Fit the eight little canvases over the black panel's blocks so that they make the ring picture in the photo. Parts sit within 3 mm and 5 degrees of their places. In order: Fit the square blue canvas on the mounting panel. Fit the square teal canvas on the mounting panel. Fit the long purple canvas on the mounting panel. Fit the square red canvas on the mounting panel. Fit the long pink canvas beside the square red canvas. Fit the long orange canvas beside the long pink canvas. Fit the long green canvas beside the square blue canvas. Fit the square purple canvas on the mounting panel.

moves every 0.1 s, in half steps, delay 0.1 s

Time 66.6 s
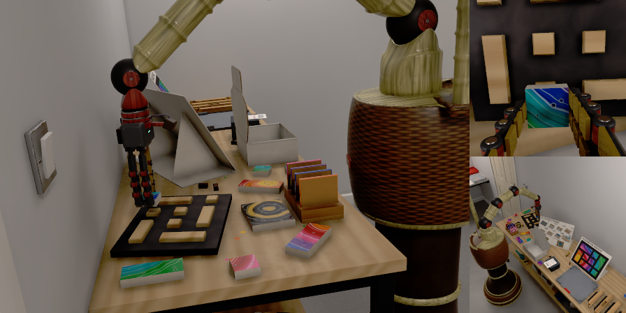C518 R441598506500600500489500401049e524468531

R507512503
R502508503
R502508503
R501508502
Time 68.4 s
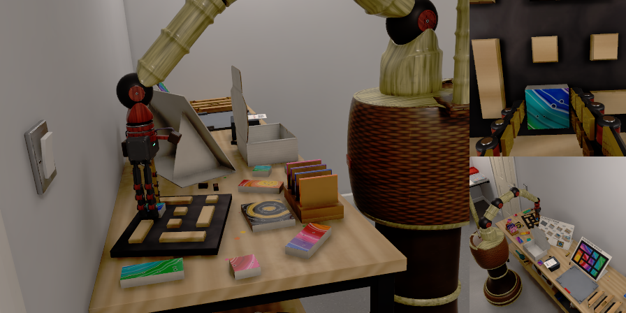C518 R442606506500600500489500401055e523472531

R501472502
R506452506500498500519
R527446523499490498500
R550452542500480496500
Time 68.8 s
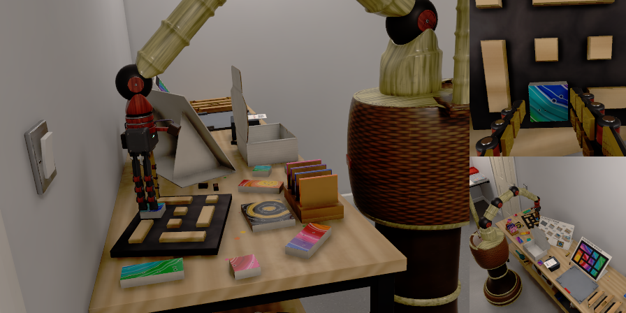C518 R443599507500600500490500400055e524468532

R563460555500472493500
R564464559500466493500
R565468558502462492500
R565468558504462491500
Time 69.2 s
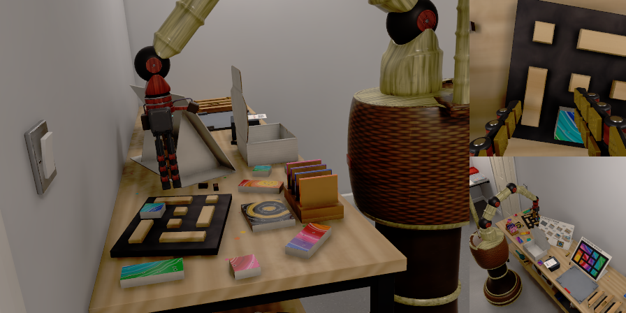C518 R456591518504600500513500401069e531455537

R568470559502462489500
R569474560502462489500
R569478563504462491500
R569482563505462492500
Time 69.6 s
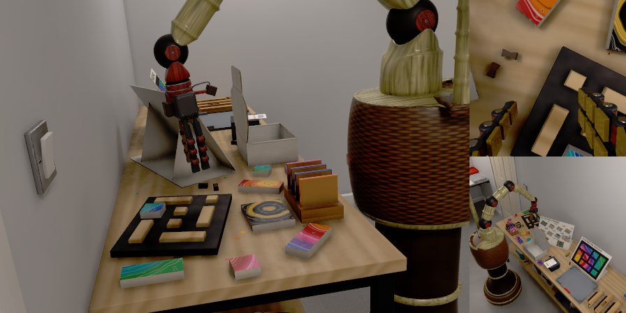C518 R470586530509599504540500408074e538445543

R569490560505464492500
R570498562505464492500
R569508563506462491500
R566512562507462493500
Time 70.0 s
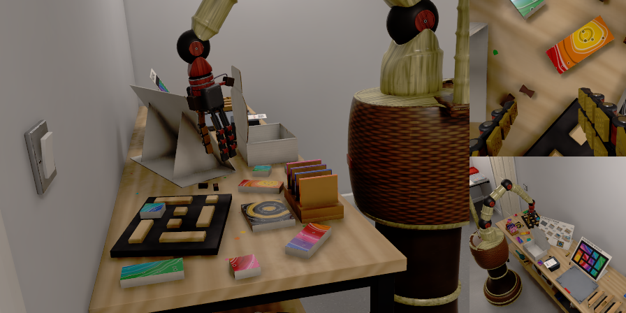C518 R485585543512599510564500423074e545438548

R566516562507462493500
R564516564506462494500
R565518565507464496500
R562518565507464496500
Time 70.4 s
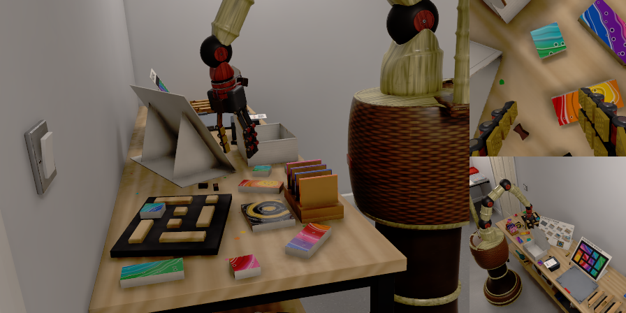C518 R499589557512598517583499445074e549435551

R560522561507464496500
R551528555508466497500
R536532541506476498500
R520530528504488500500
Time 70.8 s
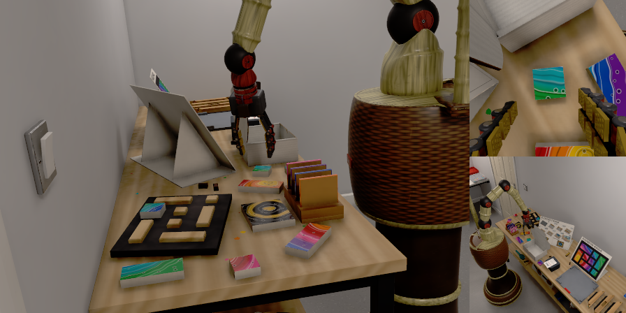C518 R511595569509596525595499467074e552435555

R509518514
R503504505
hold
hold
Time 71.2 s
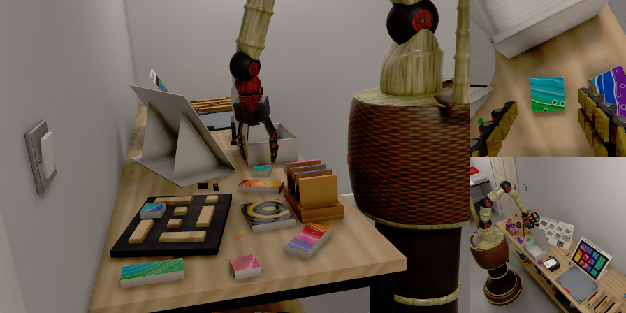C518 R512599571509596526595500470074e550437556

hold
hold
R502498503
R500498504
hold
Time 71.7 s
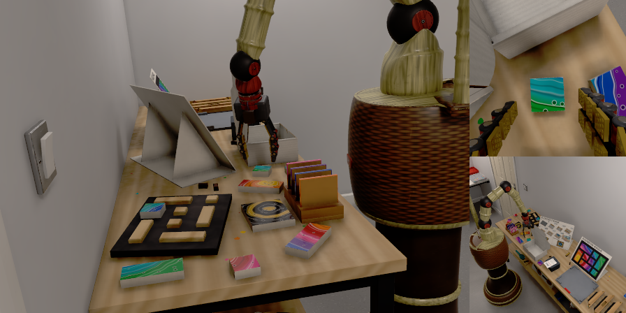C518 R512599572509596527595500470074e550437556

hold
hold
R504520507
R508542512
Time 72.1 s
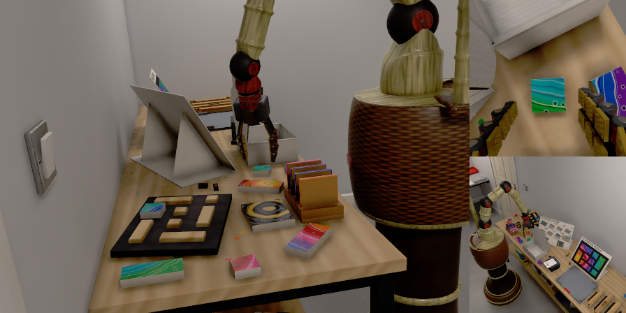C518 R512599572508596527595500470074e550437556

R509546514
R505534511498498501486
R504520510
R506510506
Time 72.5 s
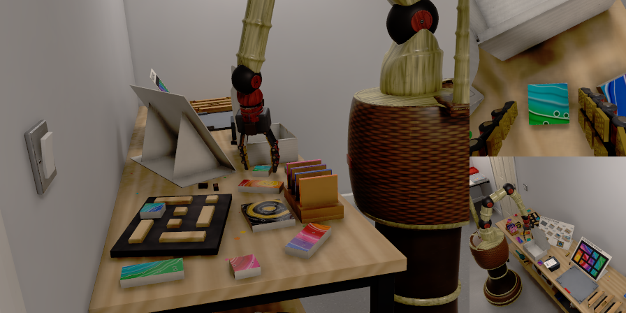C518 R513609574509596526596499471074e545444558

R504502502
hold
hold
R502498503500500500477
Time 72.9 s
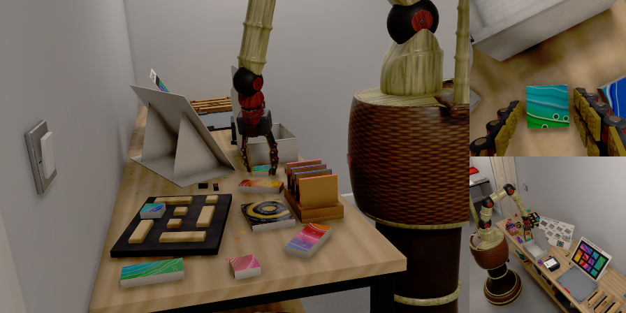C518 R513610574508596526596500471061e545445558

hold
hold
hold
hold
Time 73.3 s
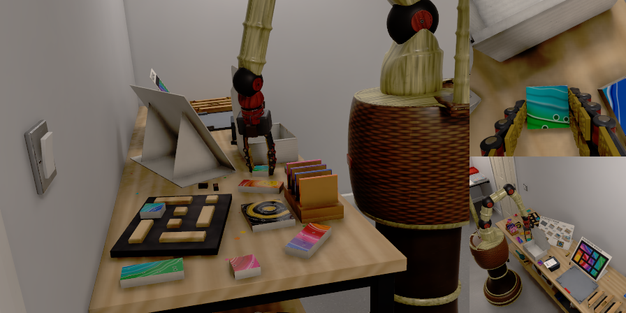C518 R513610575508596526596500471049e545445558

hold
hold
R501496502
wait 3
R502480496
R498460489500504500500
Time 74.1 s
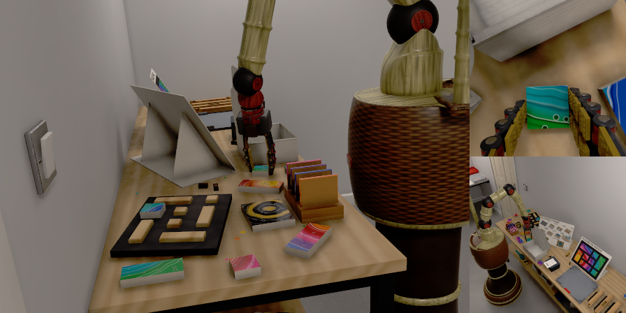C518 R513610575508596526596500471049e545445558

R489452479500518500500
R480456468500536500500
R475460464500552500500
R474464467499562498500
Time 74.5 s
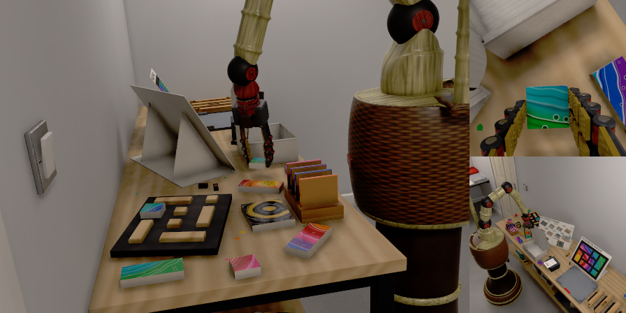C518 R511601570511596525591500458049e548440556

R477468467499566498500
R477468467500566500500
R477468465500566500500
R476468463498566501500
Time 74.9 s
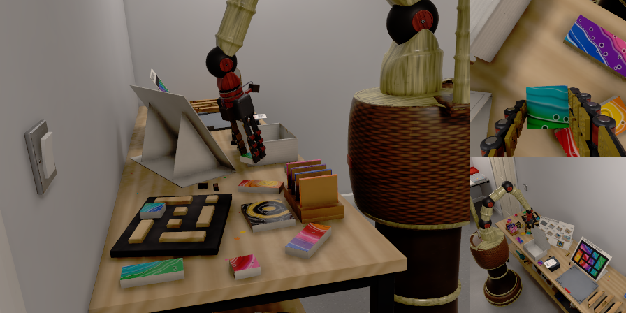C518 R505594562522596518562500421049e546439555

R476472463498566501500
R474472462498566501500
R474474462498566501500
R475476461498566501500
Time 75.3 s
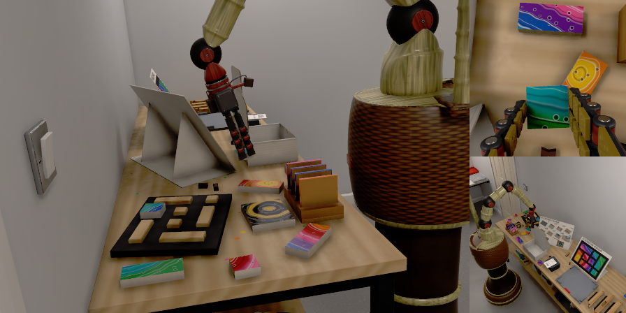C518 R499588554527596505517500401049e545438555

R474478459497566499500
R473482458497566499500
R473486458500566500500
R473490458500566500500
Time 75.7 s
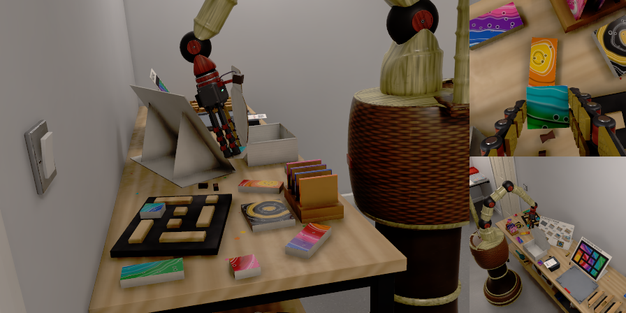C518 R494584546527596493474500403049e544438556

R474496455498566501500
R474502455499566503500
R475508457499566503500
R476512458498566501500
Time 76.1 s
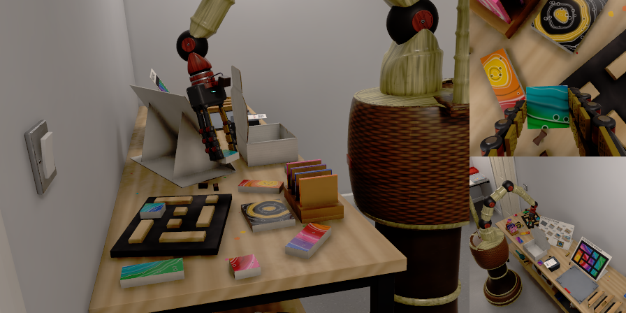C518 R487583536520596481431500428049e544438554

R477520460498566501500
R478526462499566503500
R483532466499566503500
R486536471499562503500
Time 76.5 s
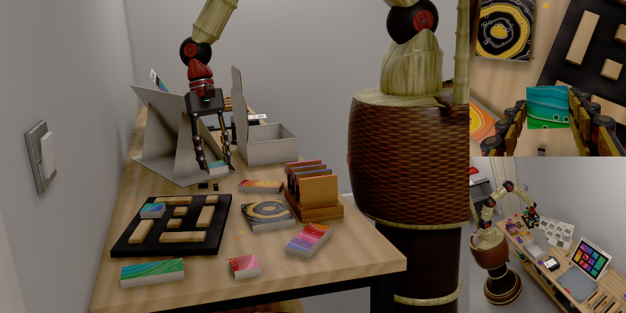C518 R481588525507596473403500476049e543440552

R491538482501546502500
R496536490500526500500
R498522497498512501500
hold
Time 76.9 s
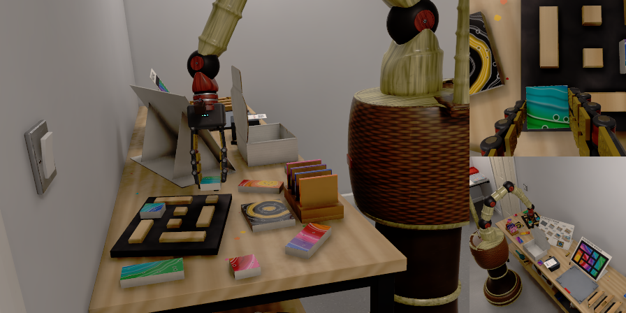C518 R478596521497596473400500510049e541444549

hold
hold
hold
R503498501
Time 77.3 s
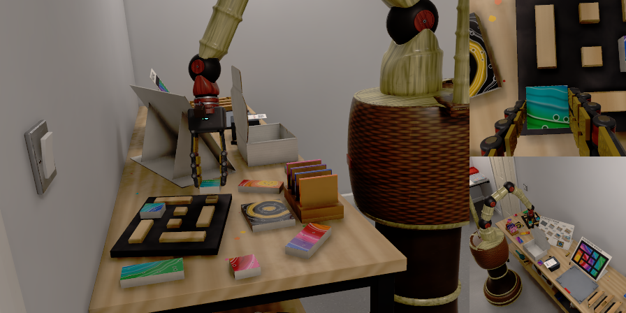C518 R478597521496596473401500512049e541445549

R503498501
R504498500
hold
hold
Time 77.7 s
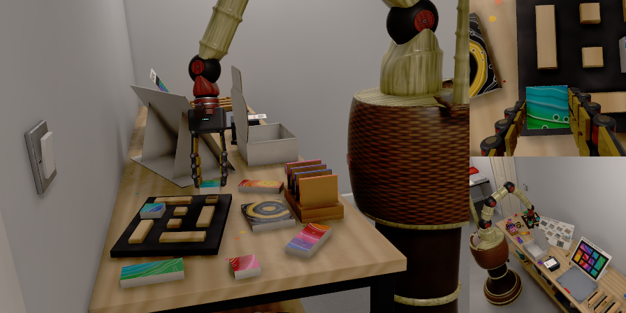C518 R478598520496596473401500512049e540445549

hold
R499504506
R497514507
R499520506
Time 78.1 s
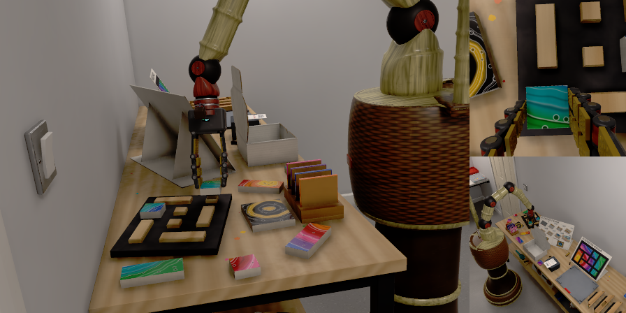C518 R478599521497596473401500512049e540445549

R501518502
R504514502
R504512502
R501512502
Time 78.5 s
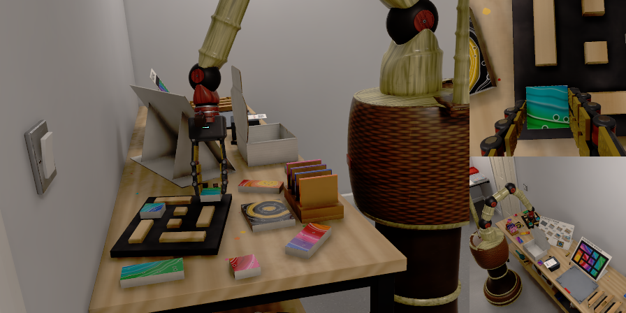C518 R478603521497596473401500512049e538448549

R501512502
R503506501
hold
hold
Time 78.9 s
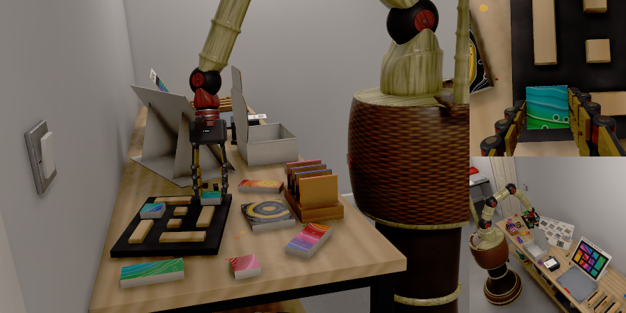C518 R478605521496596473401500512049e537450548

R503500501500500500506
R503498501500500500510
R503498501500500500506
hold
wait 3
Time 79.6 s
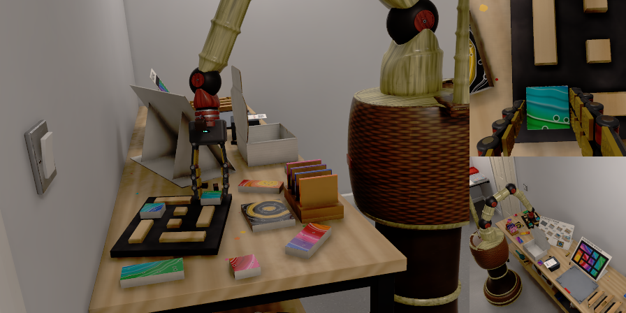C518 R478606521497596473401500512055e537450548

R503492505
R504474510
R508454516501500502519
R529448531503498501500
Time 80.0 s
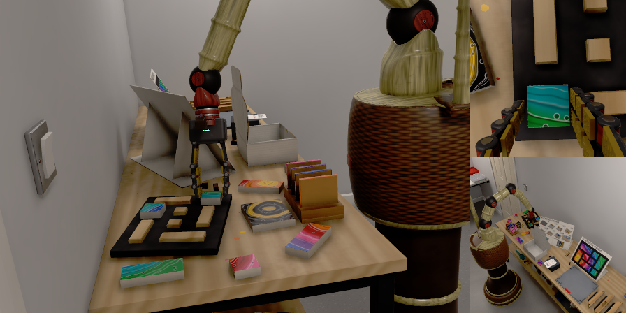C518 R478605521497596473401500512055e538449549

R557454545506496498500
R574458553509494499500
R581460557511492498500
R586464557512490497500
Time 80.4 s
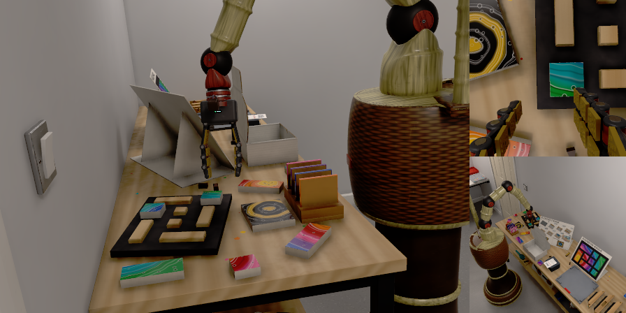C518 R488594530496597476400499509067e547438553

R584466558512490497500
R586470557512490497500
R589476557512490497500
R591486558513490499500
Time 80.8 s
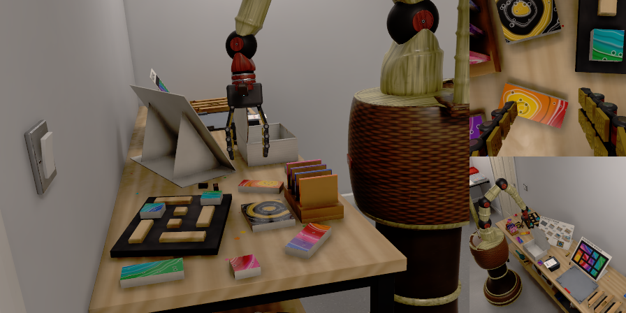C518 R504587540498599483400499503074e560428556

R592496555512490500500
R591512554512490500500
R587528551513492499500
R573540544512492497500
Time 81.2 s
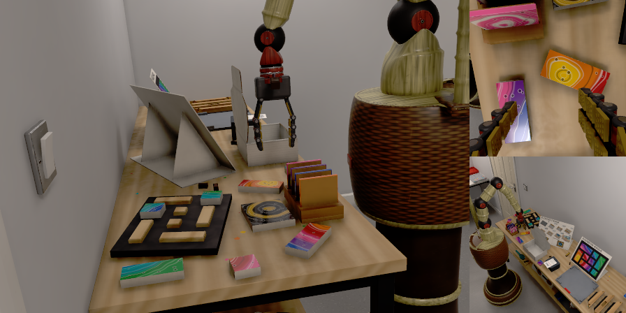C518 R525586553499600492400498495074e570422560

R556546536511492498500
R537546524
R523536514503498501500
R511520507
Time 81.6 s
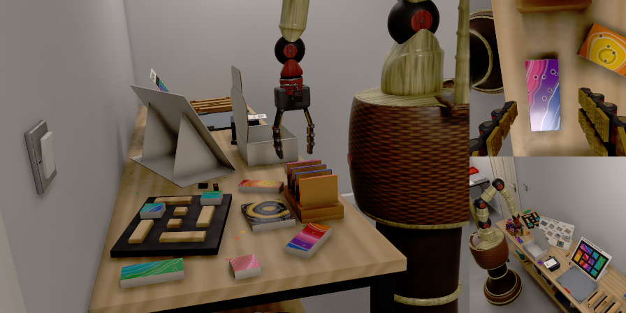C518 R538596561500600499401500490074e566426561

hold
hold
hold
hold
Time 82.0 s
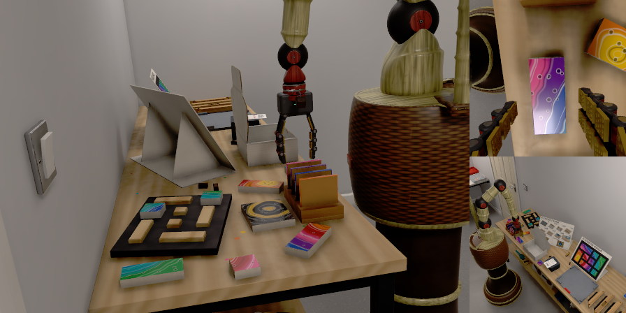C518 R539599561499600500401499490074e564428562

hold
R500498504
hold
hold
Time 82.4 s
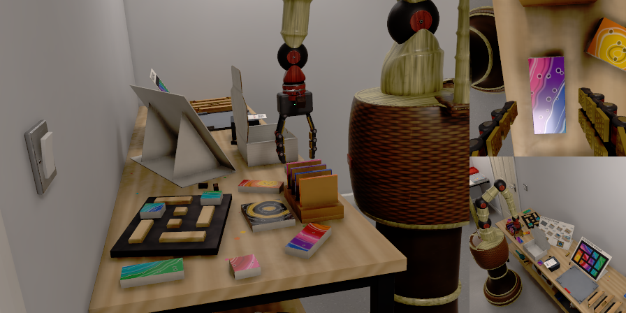C518 R539599562500600500401499490074e564428562

hold
R502520503
R500544504500498500500
R499548503
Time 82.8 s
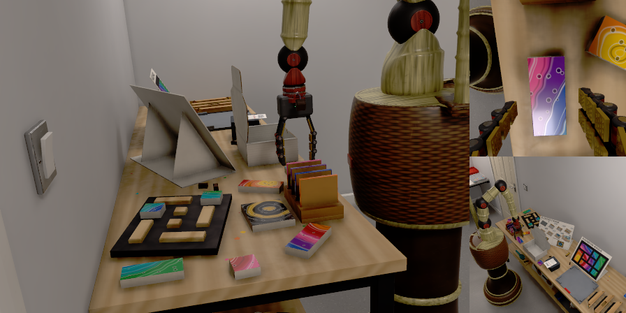C518 R539602562500600500401500489074e562429562

R499534503500500500486
R501520502
R504510502
R504504502
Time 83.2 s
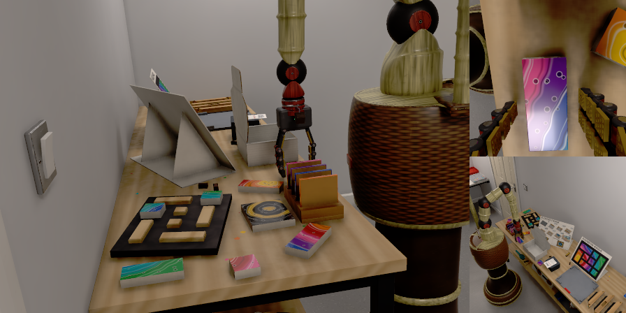C518 R538610562500600500401500489074e555437562

hold
hold
R501496502500500500473
hold
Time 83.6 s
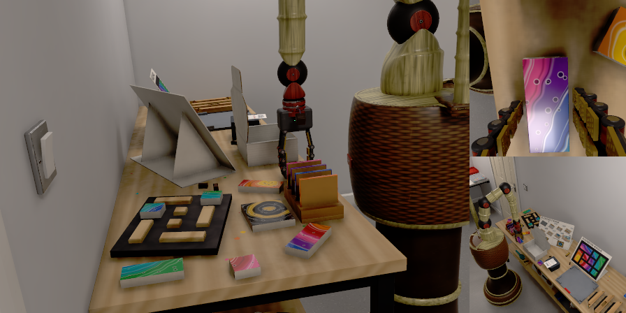C518 R538610562500600500401500489059e554438562

hold
hold
hold
hold
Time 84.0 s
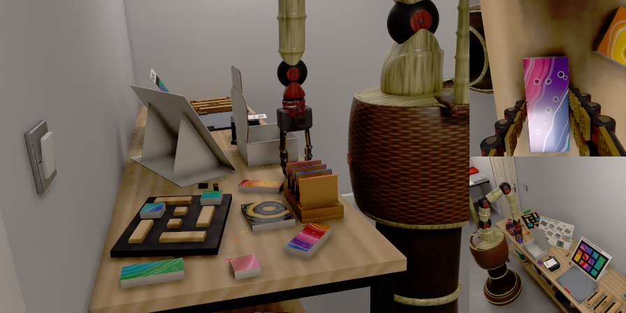C518 R538610562500600500401500489049e554437562

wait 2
R501478502
R496460498
R475450483
R448452467500502500500
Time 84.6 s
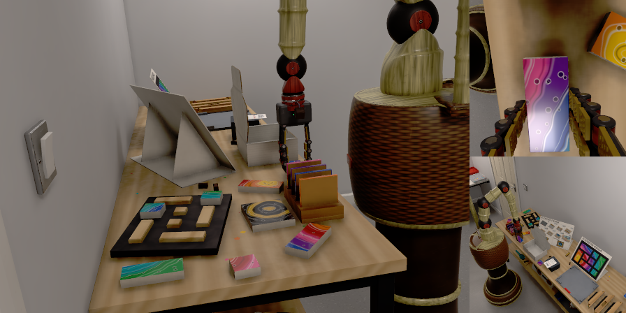C518 R537605562500600500401500489049e557434562

R428452453500504500500
R422454448500504500500
R421454446500506500500
R422454448498506501500
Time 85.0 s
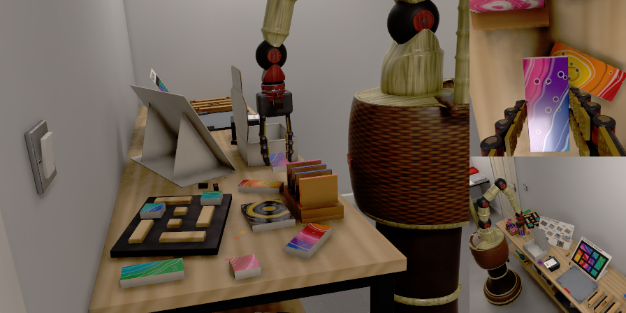C518 R524596553500600501400500491049e560429555

R424454447498506501500
R424454447498506501500
R421456446498504501500
R422460445498504501500
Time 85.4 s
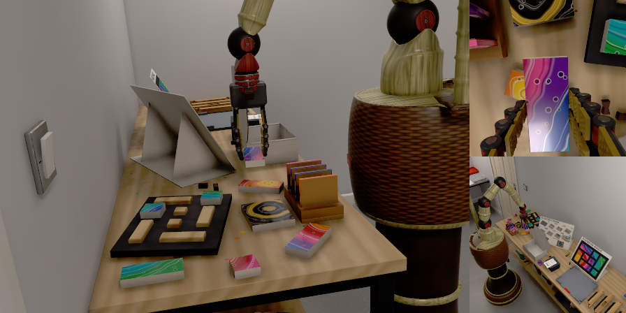C518 R504585539500600501400500496049e560427550

R421464443498506501500
R422470441498506501500
R424480437498506501500
R427494430
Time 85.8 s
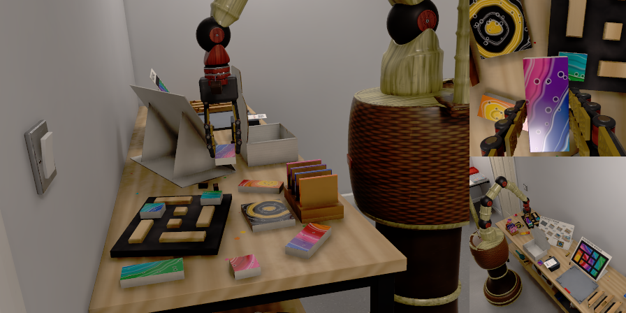C518 R489579528500600500400500500049e555430544

R429508429499504503500
R431518428499506503500
R432522430499506503500
R428520432499506503500
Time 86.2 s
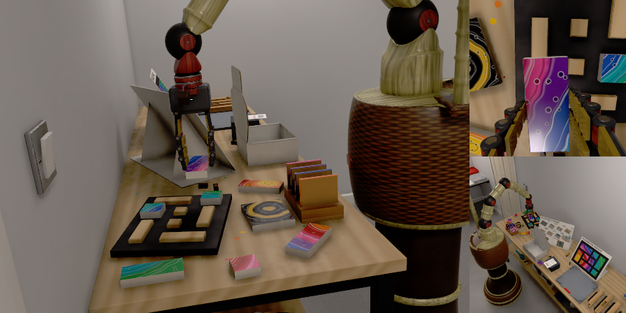C518 R471582510501600501400501504049e545439536

R427518433
R425518434497504502500
R426520436497506502500
R427522437499506503500
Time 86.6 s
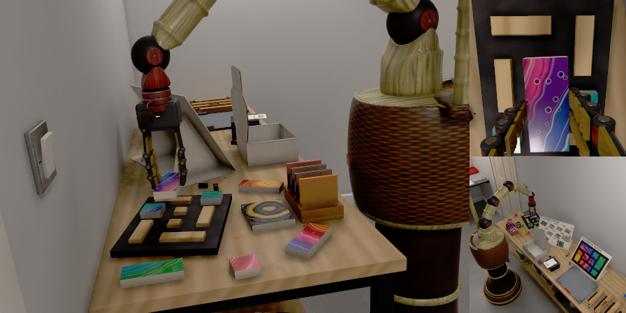C518 R454587494501600500400501508049e534453527

R435528446499506503500
R448534455
R466536472498502504500
R483530487
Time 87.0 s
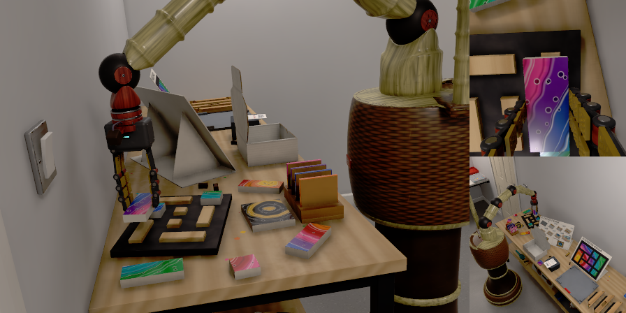C518 R440594483501600501401501511049e526471520

R496516498
hold
hold
hold
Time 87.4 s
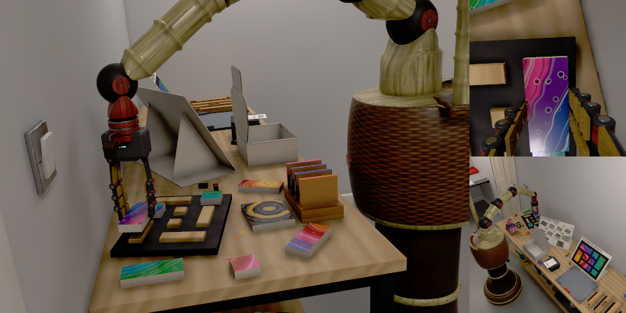C518 R439597482499600500401499512049e524476519

R503508501
R505516497
R506518498
R503514501
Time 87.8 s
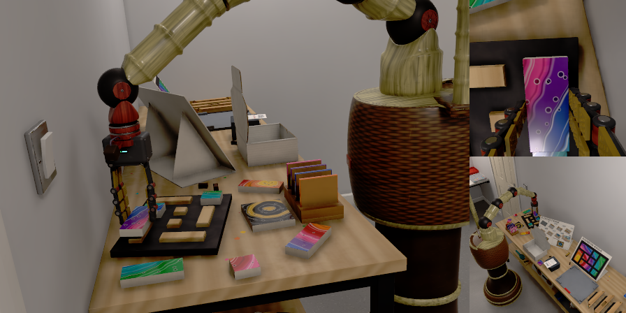C518 R439600481500600500401500512049e524477518

R504514502
R504514502
R504512502
R501514502
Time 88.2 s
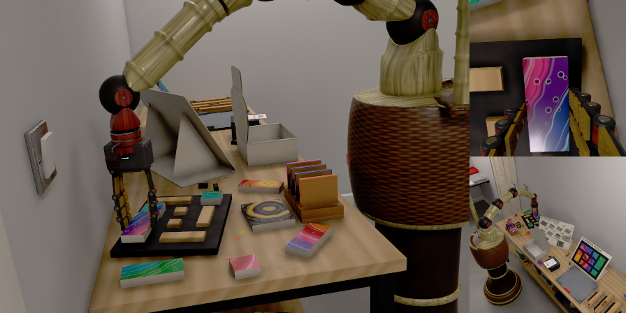C518 R439604481500600500401500512049e523480518

R501506502
hold
hold
R501500502500500500506
R501498502500500500510
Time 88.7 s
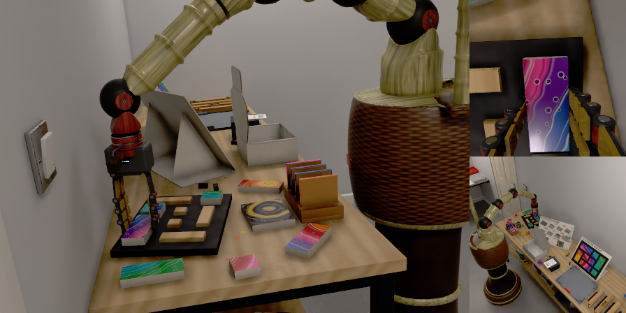C518 R439605481500600500401500512049e522481518

R501498502500500500506
hold
hold
R505488504
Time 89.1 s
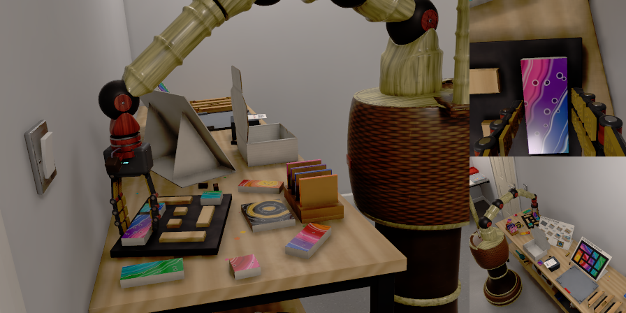C518 R439606481500600500401500512059e522482518

R505470504
R509452499500500500519
R529446482500496500500
R554452461500494500500
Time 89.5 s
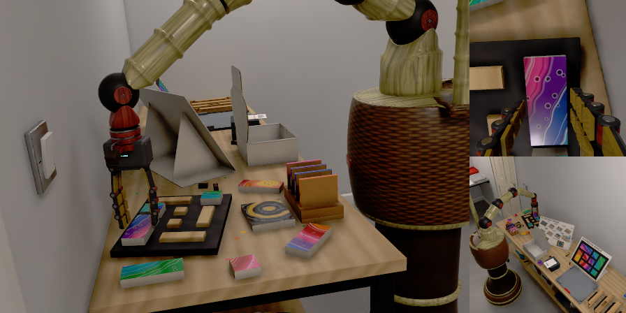C518 R439602481500600500401500512055e524478518

R569458449500490500500
R576460445500488500500
R579462445500486500500
R579466445499486498500
